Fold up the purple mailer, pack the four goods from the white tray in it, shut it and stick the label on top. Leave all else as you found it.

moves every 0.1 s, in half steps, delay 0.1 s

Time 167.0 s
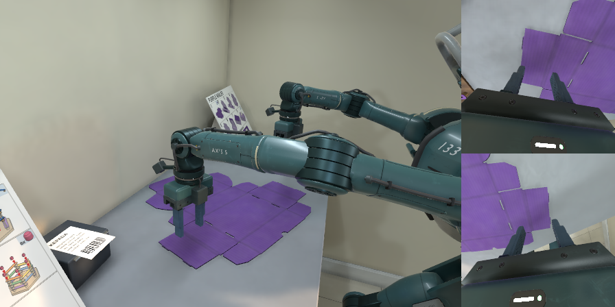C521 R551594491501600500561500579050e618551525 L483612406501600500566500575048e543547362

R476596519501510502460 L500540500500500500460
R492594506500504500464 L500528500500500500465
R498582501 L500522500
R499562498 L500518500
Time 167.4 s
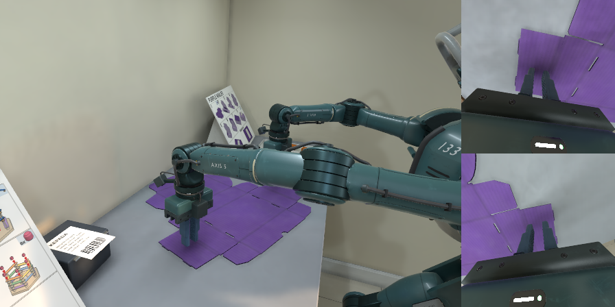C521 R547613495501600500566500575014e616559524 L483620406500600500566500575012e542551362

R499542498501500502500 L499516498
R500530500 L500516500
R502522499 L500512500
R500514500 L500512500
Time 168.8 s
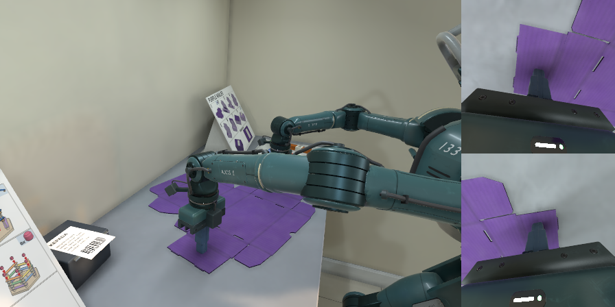C521 R549621495498600500557501582000e618564525 L494622400498600501559500581000e542545344

R517516498500486496500 L574518465498486496500
R515516499499488498500 L569518468497486495500
R514516497499490498500 L559518474497488495500
R514516497501490497500 L549518477495490496500
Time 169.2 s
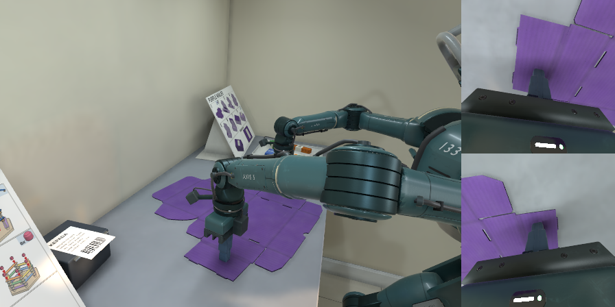C521 R552621494498600500549501587000e620564526 L507622395498600501550500586000e545541333

R514516497500490496500 L547518478497492495500e507506469
R513516495500488496500 L553518477498490496500e506518461
R515516494501486497500 L563518474498488496500
R517516493499484498500 L572518469495486496500
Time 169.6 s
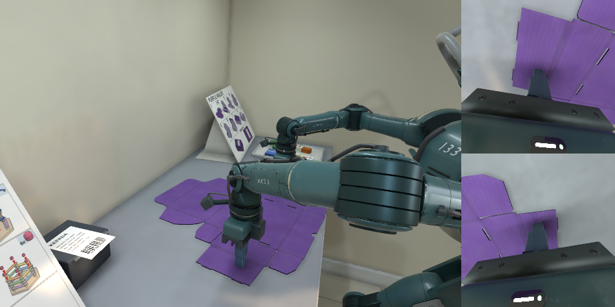C521 R553621494499600500543500590000e621564527 L515622392498600501545500589000e546541328

R518516491498484496500 L578518468495484496500
R518516491500486496500 L580518467498484496500
R515516490501486497500 L577518471498484496500
R516516492499488498500 L574518473497486495500e513518464
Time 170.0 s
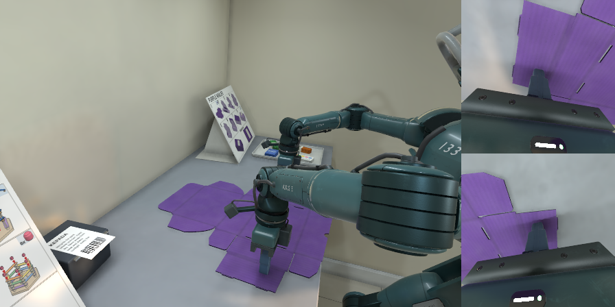C521 R555621492499600500533500594000e622564527 L528622386498600501535500594000e550541319

R496502502499504498500 L495500503501500502514
R493502504499508498500 L495500503501500502505
hold
hold
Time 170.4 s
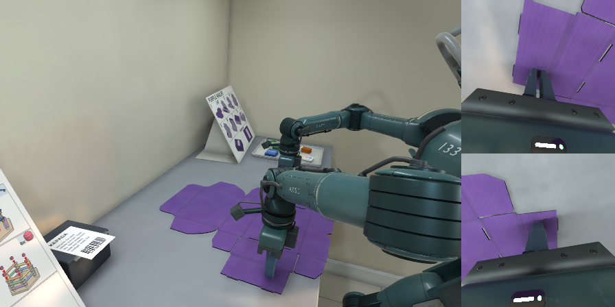C521 R555621492499600500532500595000e622564527 L529622386498600501535500594007e550541318

hold
R500508500501508497500 L500508500499504498500
R503512501501514497500 L502514499498508496500
R504514500 L512516496498506496500
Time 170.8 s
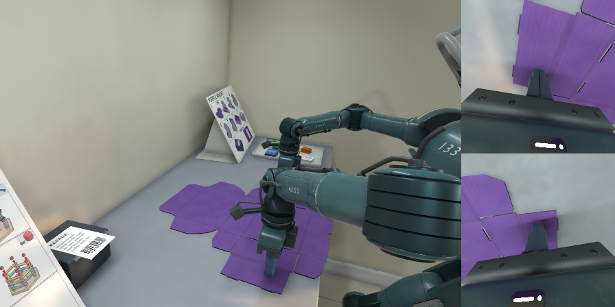C521 R555621492499600500534500594000e622564527 L529622386498600501535500593000e550541318

R508514498499500498500 L524516494498500496500
R511514499499496498500 L532516492498496496500
R512514498501496497500 L534516491498496496500
R512514498501496497500 L534516491498496496500
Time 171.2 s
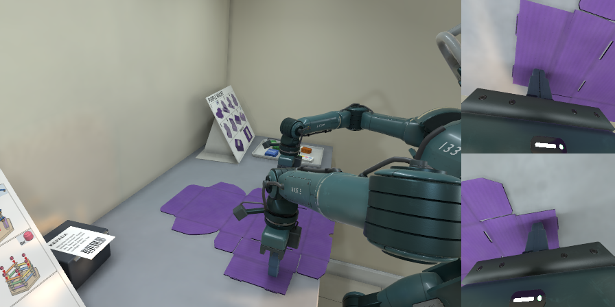C521 R556621492499600500537500593000e622564527 L532622386499600501536500593000e550541317

R512514498501496497500 L536516490498496496500
R512514496499494498500 L536516490498494496500
R512514496 L531516490
L523516492
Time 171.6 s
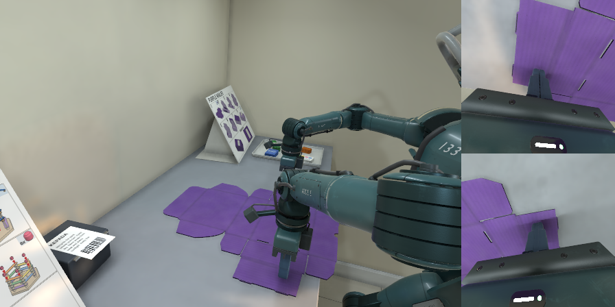C521 R557621491499600501534500594000e623564528 L538622385499600501533499594000e552541315

hold
hold
hold
R502496499 L500492500498502496500e500490504
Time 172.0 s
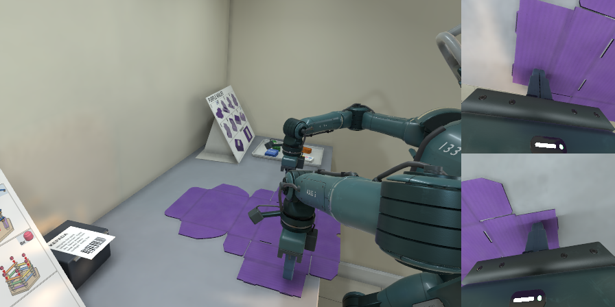C521 R558621491499600500533500594000e624564528 L539622384499600501532499595000e552541314

R496480500500504496500 L487472505498504496500
R477472503 L450468522499504498500
R459476504500504500500 L424482536
R441488504 L402496545e473502564
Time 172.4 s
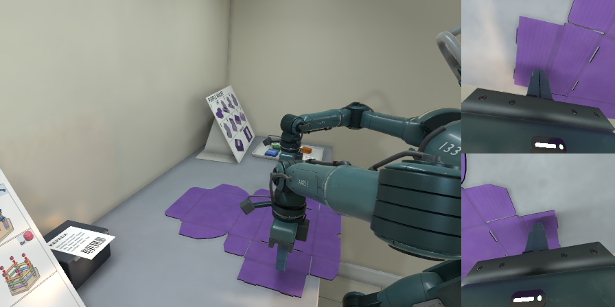C521 R555618491501600500535499594000e622562527 L533617387500600500534500594000e552539316

R432498504 L393500550e471508574
R440510502 L401504548e475512572
R458520502 L421514539
R478528500 L452524525
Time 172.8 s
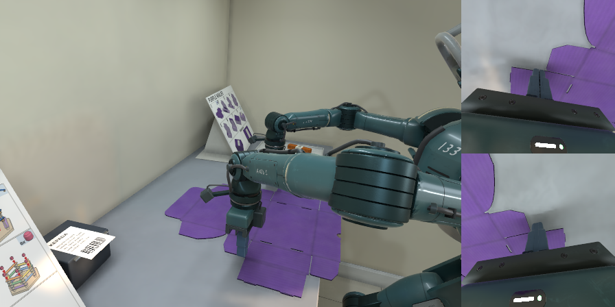C521 R543618492501600500535500594000e612562522 L512618396501600500534500594000e546541331

R489526497 L478532514
R493520488 L497526515
R494510480 L505514518
R496506484 L506504515
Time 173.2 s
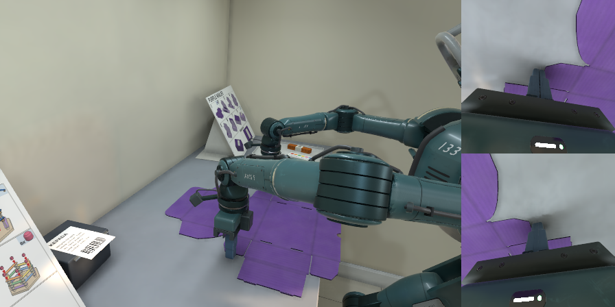C521 R540622491500600501536499593000e609564519 L508623400500600500534500594000e543545338

hold
hold
R497496490 L504494507
R498486492 L504484507
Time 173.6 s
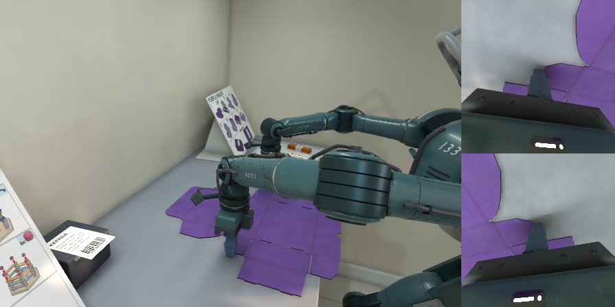C521 R540622491501600502536498593000e609564519 L508623400500600499534501594000e543545339

R497474490 L505474509
R495468487 L507470512
R493468483 L507470517
R494474485 L506474515
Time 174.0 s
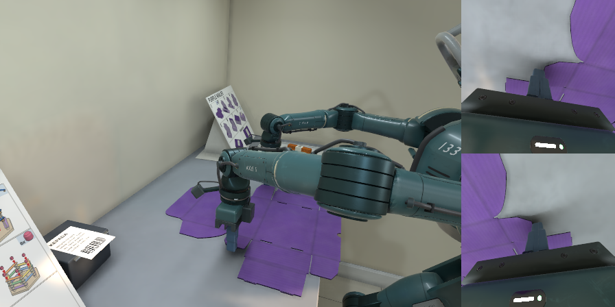C521 R540617490501600502536498593000e608562519 L508618401500600499534501594000e543543338

R502498499 L500498500
R508524516 L496524484
R508540519 L494538480e500512487
R505538509 L496538488e498512496
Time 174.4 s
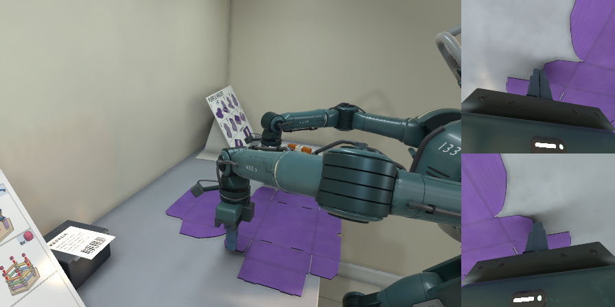C521 R540618491501600501535499594000e609562519 L508619400500600500535500594000e544543338

R500524496 L500524504e498506505
R496506488 L505506513
R493482483 L507482517
R493464486 L506464515
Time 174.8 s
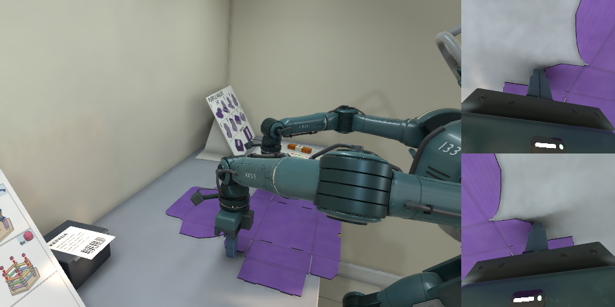C521 R540622491501600501535499593000e609564519 L508622400500600499534500594000e543544338

R489452474 L510452524
R487454466 L513454534
R483460455 L517460545502502499500
R478470446 L521468552
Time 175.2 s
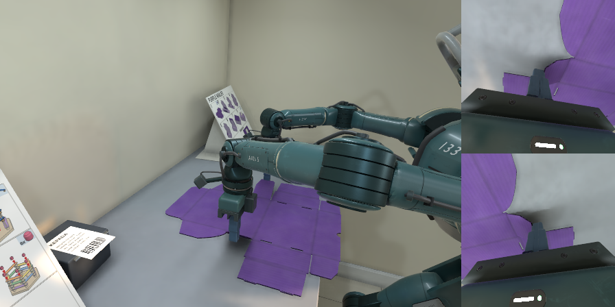C521 R539612486501600501536499593000e607561518 L510613405500600499534501594000e544541340

R475484436495498503500 L524486562505502497500
R475498436491500505500 L525500564507500496500e498500539
R478512441488500504500 L524512558512500496500e498504530
R482526448487500505500 L520524551513500495500
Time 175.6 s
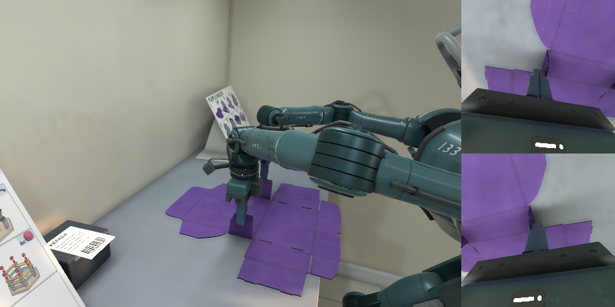C521 R533610472499600496535505594000e600560511 L515610419502600504535495594000e544539349

R486538460487500505500 L513538538513500495500
R490542472487500505500 L510542528513500495500
R493544483488500504500 L508542519513500495500
R495538491491500505500 L503540510510500497500
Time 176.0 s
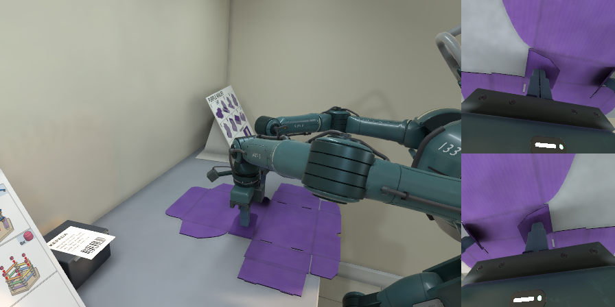C521 R531617466496599487534513593000e599564510 L517617425505599513534486593000e542544351

R498524496495500503500 L500524504505500497500
R500506500 L500506500502500499500
R502486504504500498500 L498484496496500502500
R504464507507500496500 L498462492492500502500
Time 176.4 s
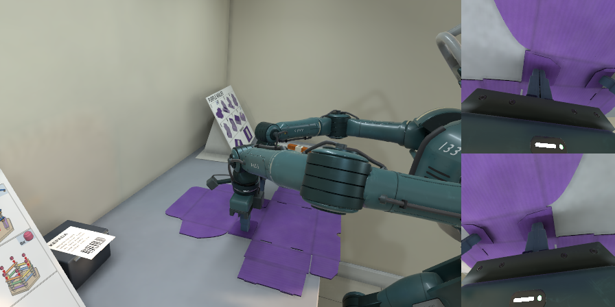C521 R531620465494599484534517592000e600567510 L518621426506598516534483592000e542547350

R504446512512500496500 L496446488488500504500
R505444513512500496500 L494444485487500505500e509460509
R505444513512500496500 L493444488488500504500e511458508
R504448512509500495500 L496448488490500503500
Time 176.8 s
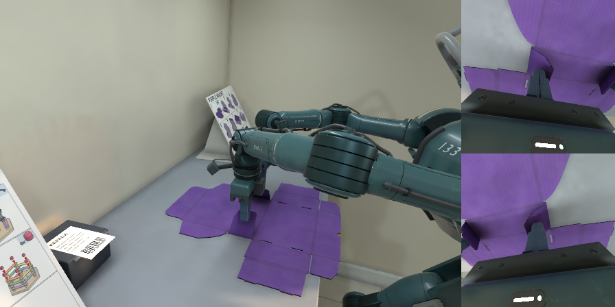C521 R532610468497600492535509593000e599562509 L517610423503600508534491593000e543541351

R501468506505500497500 L498468492
R501490502 L499488498498500501500
hold
R500500500
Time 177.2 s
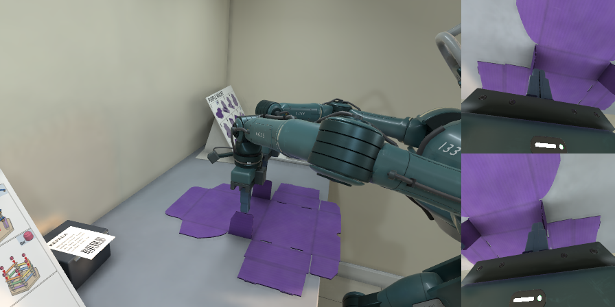C521 R532604469498600495535505594000e598558509 L516604422502600505535495594000e544537351

hold
hold
hold
hold
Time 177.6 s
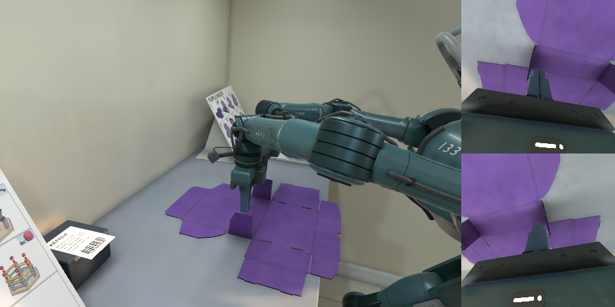C521 R532604469498600495535505594000e598558509 L516604422502600505535495594000e544537351

R531500490504500498500e511492512 L529502487496500502500
R568502478506500499500e526490527 L562502472493500504500
R601508481508498498500 L585508446493498504500
R621518493505498497500 L590518426494498501500
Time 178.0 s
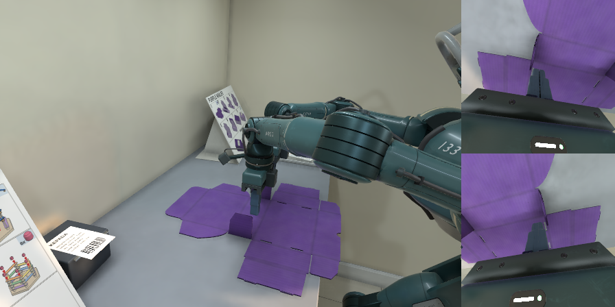C521 R541604466499600498535502594000e600556511 L525605418500600502535498594000e545534348

R628526512 L586526410e517488412
R630530524 L581532401e521496407
R631534530 L578534398e526506403
R627536531 L576536399e529514408
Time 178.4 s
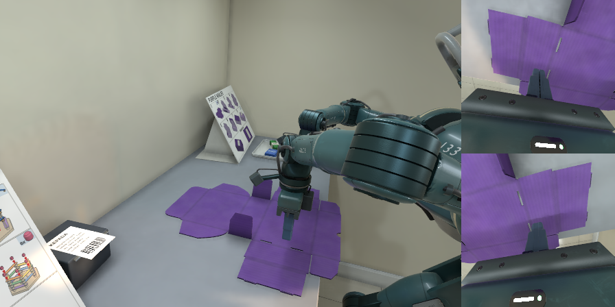C521 R568610469499600500534500594000e615559523 L543610399500600500534500594000e549532331

R613536526 L567536413
R593538521 L554538431
R557542513 L534542457
R525540505 L518540482e496528493
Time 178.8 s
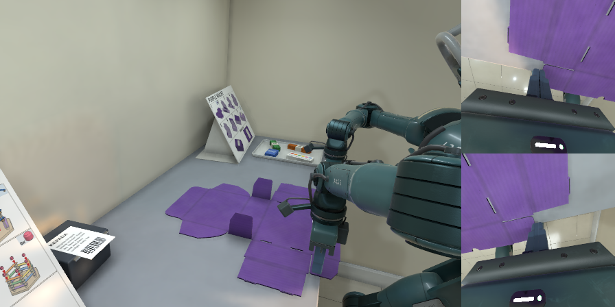C521 R590619474499600500534500594000e637563533 L556619382500600501534499594000e554537312

R504528491 L508528507e486524507
R495514482 L508514519500500500500e484518517
R494504485 L506504515
hold
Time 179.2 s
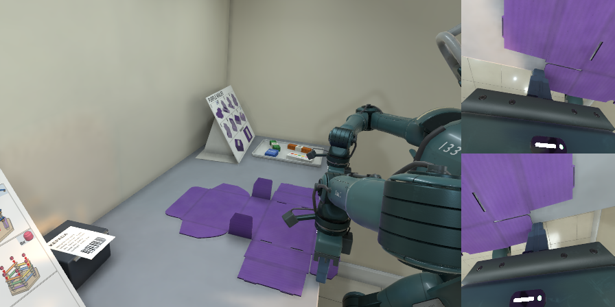C521 R591622473500600501534499594000e636564532 L558623383500600499534501594000e552540314

hold
R498494492 L502494508
R496482493 L503484510
R495472491 L504474512
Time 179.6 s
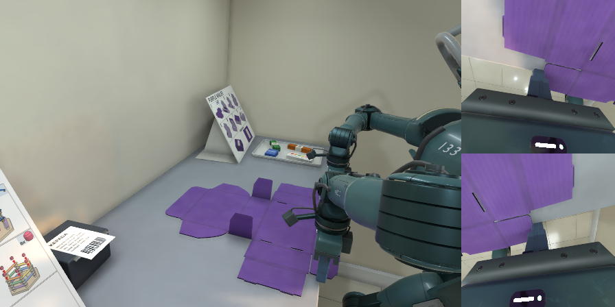C521 R591622473501600501534498594000e635564532 L557622383500600499534501594000e552540314

R495470487 L505470513
R494470485 L504470516
R494476485 L503474514
R500498500498500501500 L499496498
